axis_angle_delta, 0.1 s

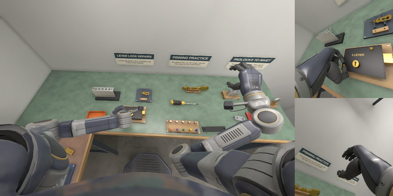R 479 -358 354, 77 -4 -64, 64 -3 77, 50, tips 15 14 124, 21 79 126, 4 79 125, -12 80 122, -28 82 109. L 392 173 35, 1 0 -100, -82 -57 -1, 6, tips 18 -32 105, 19 -60 108, 7 -45 64, -10 -42 57, -22 -41 52. Base. Head 3 58. Camera 102 4 739, 53 3 -85, 5 -100 0

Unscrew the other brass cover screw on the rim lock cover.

right position: 0.0 0.1 0.1; thumb: 0.0 0.0 0.0; index: 0.0 0.0 0.0; middle: 0.0 0.0 0.0; ring: 0.0 0.0 0.0; little: 0.0 0.0 -0.1
left position: 0.0 0.1 0.0; rotation: 0.00 0.00 -1.00 28.0; gripper: 0.6; thumb: 0.0 0.0 0.0; index: -0.1 -0.2 0.0; middle: 0.0 0.0 0.6; ring: 0.0 0.1 0.3; little: 0.1 0.2 0.3
base: 0.0 0.0 0.0
